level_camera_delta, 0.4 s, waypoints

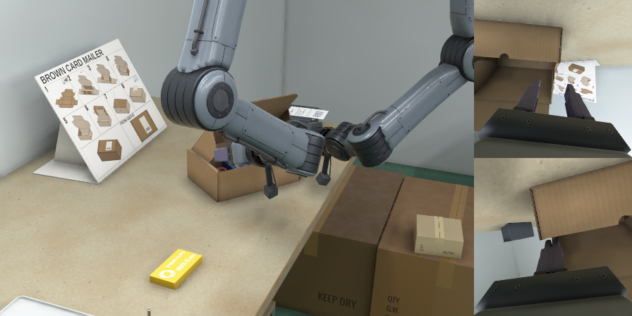R 146 616 1499, -48 35 81, -87 -2 -50, 2. L -9 580 1338, -48 39 78, -87 -10 -49, 49. Base. Camera 1517, 0 40 92, 100 -1 0

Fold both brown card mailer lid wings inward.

R499500501500500500498 L514461479475515517515 B500500500
